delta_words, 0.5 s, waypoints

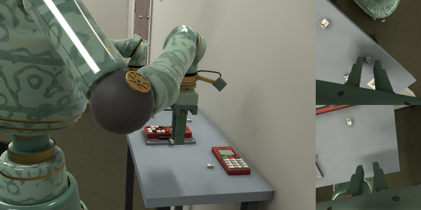R 65 317 740, 1 100 0, 19 -1 -98, 20. L -58 388 1122, 0 100 0, -64 0 77, 23. Base. Camera 1196, 2 31 95, 100 -6 0

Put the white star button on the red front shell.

R right 0 L right 1 down 11 tipaway 0 B500500500
